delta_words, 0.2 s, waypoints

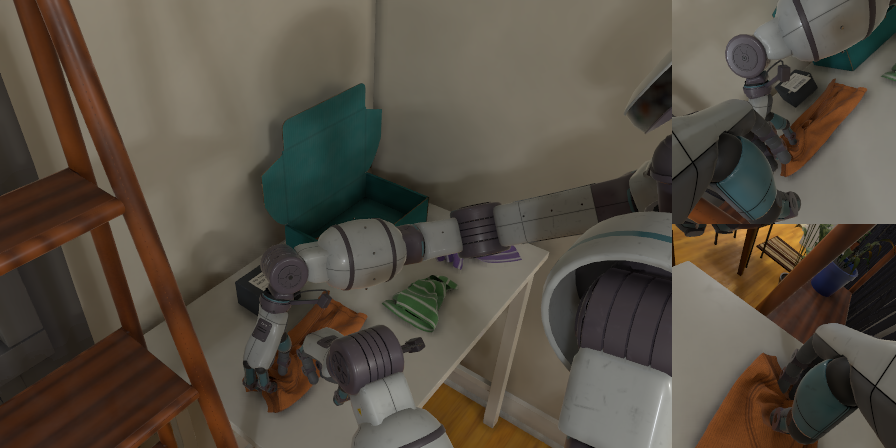R -143 971 794, 10 98 14, -59 18 -79, 20, tips 21 38 153, 30 78 154, 6 79 155. L -24 834 663, -5 100 8, 56 9 -83, 39, tips 21 -28 153, 30 -88 155, 6 -88 154. Base. Camera 999, -1 58 81, 100 1 0

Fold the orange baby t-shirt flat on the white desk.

R up 2 tipleft 1 open 5t500498500i500502500m500502500 L right 0 close 1t500500500i500500500m500500500 B500500500
